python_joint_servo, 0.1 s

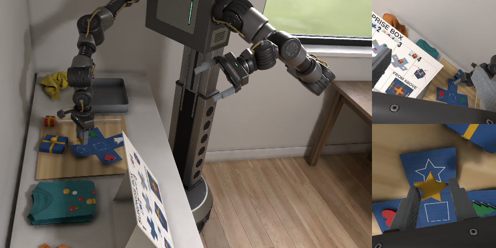R joints 67 -4 -104 41 -63 -9 -35, 574 -55 75, 5 -1 -100, -15 -99 0, 39. L joints -24 66 54 139 -60 -3 -62, 436 413 505, 81 -40 -42, -29 -91 31, 110. Torso joints 912. Base. Camera 1304 975 1040, -68 -48 -56, -65 75 14
right.servo_j([1.164, -0.076, -1.812, 0.717, -1.103, -0.154, -0.605])
right.gripper.move(0.039)
left.servo_j([-0.415, 1.156, 0.945, 2.434, -1.051, -0.052, -1.091])
left.gripper.move(0.110)
torso.move(0.912)
base.move(0.000, 0.000, 0.000)

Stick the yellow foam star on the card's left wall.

right.servo_j([1.145, -0.123, -1.862, 0.589, -1.052, -0.087, -0.727])
left.servo_j([-0.415, 1.156, 0.945, 2.436, -1.051, -0.052, -1.089])
